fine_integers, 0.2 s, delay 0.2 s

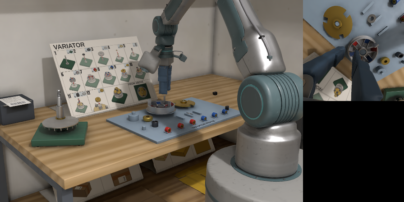R 596 -190 88, 0 0 -100, -49 87 0, 24. Base. Camera -404 795 460, 71 -65 -28, -68 -74 1
59583,-18964,8831,-7983,30353,59,2411,0,0,0

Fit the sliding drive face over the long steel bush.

59520,-19141,6238,-7980,30347,57,2411,0,0,0
